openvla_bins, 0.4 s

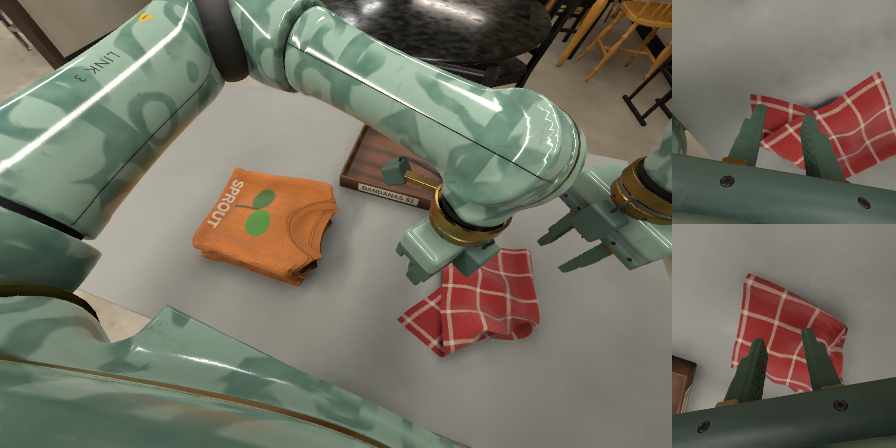R 324 40 379, -1 53 85, 30 81 -51, 34. L 128 61 369, 1 54 84, 84 -46 29, 34. Base. Camera 456, 0 -54 -84

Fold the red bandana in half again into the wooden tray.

111 124 143 128 97 80 78 130 142 131 129 121 117 79 128 128 128
